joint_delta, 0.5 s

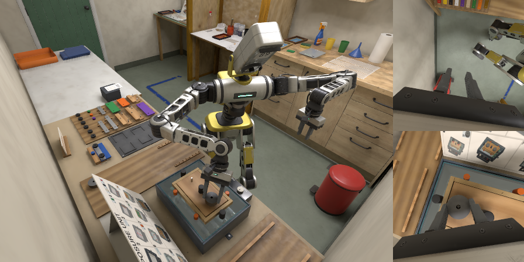R joints 85 48 -83 101 -121 91 84, 536 -264 132, 40 -25 -88, -54 -84 0, 48. L joints 122 64 -104 129 -70 93 -5, 324 232 203, 0 0 -100, -93 -37 0, 32. Torso joints 383. Base. Camera 1025 -426 888, -76 15 -64, 19 98 1

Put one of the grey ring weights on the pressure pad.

R489499495499490490505490
